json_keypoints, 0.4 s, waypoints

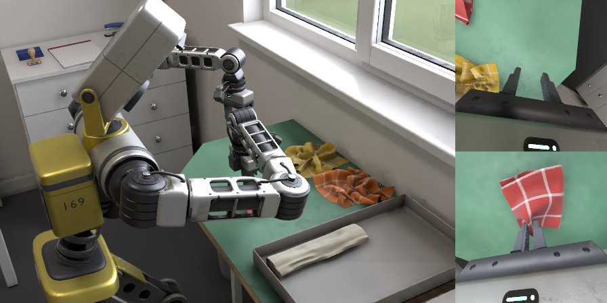R 392 2 53, 5 0 -100, -1 -100 0, 10. L 469 228 122, 0 0 -100, -34 94 0, 42. Base. Camera -151 -1078 875, 35 79 -50, 90 -44 -5
{"right": {"points": [386.1, 1.5, 172.7, 392.0, 16.7, 52.9, 391.8, -13.0, 52.8]}, "left": {"points": [468.7, 227.6, 241.9, 458.1, 256.7, 121.9, 479.0, 198.6, 121.9]}, "base": [0.0, 0.0, 0.000]}

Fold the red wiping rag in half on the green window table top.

{"right": {"points": [385.4, 2.6, 152.3, 388.4, 15.9, 32.5, 388.2, -9.2, 32.3]}, "left": {"points": [468.7, 227.7, 241.8, 458.1, 256.7, 121.8, 479.0, 198.7, 121.8]}}
